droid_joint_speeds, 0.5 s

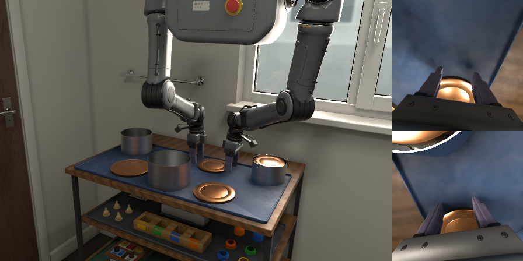R joints 5 -3 -49 68 -12 -70 -31, 297 70 27, -1 7 -100, -100 -2 1, 62. L joints -19 -6 6 92 0 -73 -97, 295 236 29, 0 -6 -100, 100 2 0, 62. Torso joints 703. Base. Camera -905 -394 576, 84 45 -29, 48 -88 3

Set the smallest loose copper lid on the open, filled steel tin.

[0.04, -0.06, -0.04, -0.11, 0.03, 0.04, 0.01, 0.34, 0.00, 0.01, -0.08, -0.03, 0.04, 0.03, 0.04, 0.34, 0.000, 0.000, 0.000, 0.000]
